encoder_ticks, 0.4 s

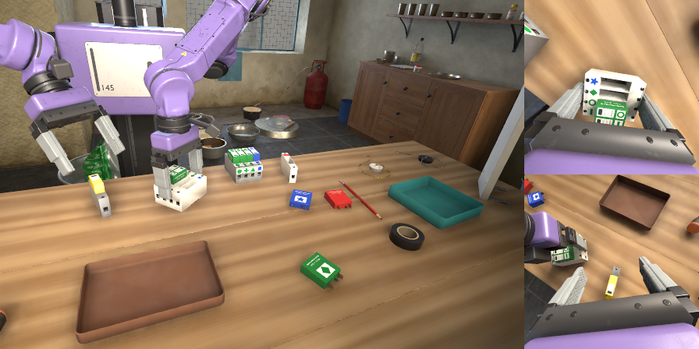R joints 111 38 76 107 76 61 7, 539 -17 127, 38 43 -82, 75 -66 0, 94. L joints 136 18 35 102 -32 -65 -63, 501 136 40, 4 5 -100, 76 -65 0, 94. Torso joints 624. Camera 1096 146 382, -85 25 -47, 24 97 7
3308,2483,2918,3271,2917,2737,2122,94,3595,2253,2445,3211,1680,1308,1333,94,624

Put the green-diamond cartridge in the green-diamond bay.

3308,2482,2918,3271,2917,2737,2122,94,3656,2273,2471,3192,1753,1210,1356,94,624
